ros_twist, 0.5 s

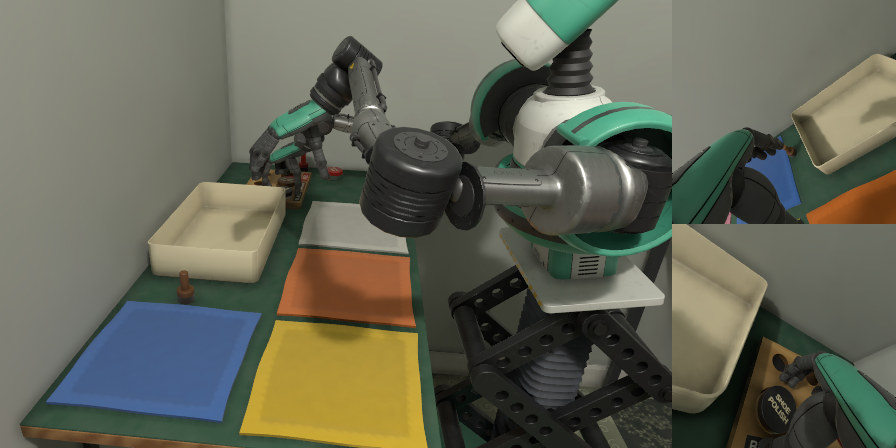R 565 -445 41, -1 -1 -100, 95 -30 0, 70, tips 15 4 124, 23 89 126, 7 89 125, -10 40 66, -22 39 59. L 496 -25 244, 0 0 -100, -100 0 0, 96, tips 15 12 123, 21 -106 124, 4 -106 125, -13 -107 122, -28 -104 102. Base. Camera 409 823 557, 0 -90 -44, -100 -3 4

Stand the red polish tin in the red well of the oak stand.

right_twist: {linear: {x: -0.045, y: -0.059, z: 0.079}, angular: {x: 0.01, y: -0.01, z: 0.02}}
right_gripper: {position: 0.071}
right_thumb: {thumb_x: 0.000, thumb_y: 0.000, thumb_z: 0.000}
right_index: {index_x: 0.000, index_y: 0.000, index_z: 0.000}
right_middle: {middle_x: 0.000, middle_y: 0.000, middle_z: 0.000}
right_ring: {ring_x: 0.000, ring_y: 0.000, ring_z: 0.000}
right_little: {little_x: 0.000, little_y: 0.000, little_z: 0.000}
left_twist: {linear: {x: 0.000, y: 0.000, z: 0.000}, angular: {x: 0.00, y: 0.00, z: 0.00}}
left_gripper: {position: 0.096}
left_thumb: {thumb_x: 0.000, thumb_y: 0.000, thumb_z: 0.000}
left_index: {index_x: 0.000, index_y: 0.000, index_z: 0.000}
left_middle: {middle_x: 0.000, middle_y: 0.000, middle_z: 0.000}
left_ring: {ring_x: 0.000, ring_y: 0.000, ring_z: 0.000}
left_little: {little_x: 0.000, little_y: 0.000, little_z: 0.000}
cmd_vel: {linear: {x: 0.000, y: 0.000}, angular: {z: 0.000}}
